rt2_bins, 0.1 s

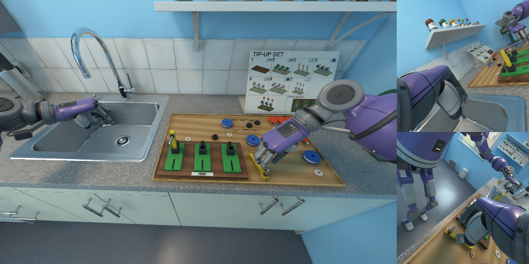R 400 -207 74, 0 0 -100, -29 96 0, 25, tips 15 27 124, 24 67 125, 6 67 125, -10 40 66. L 520 334 114, 28 -41 -87, -62 61 -49, 0, tips 21 -44 80, 17 -48 125, 6 -43 74, -10 -40 66. Base. Head 2 44. Camera 163 3 423, 72 3 -69, 4 -100 0

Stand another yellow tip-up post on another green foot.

0 128 129 122 128 128 128 187 128 128 128 128 128 128 128 128 128 128 128 128 128 128 128 128 128 128 255 128 128 128 128 128 128 128 128 128 128 128 128 128 128 128 128 128
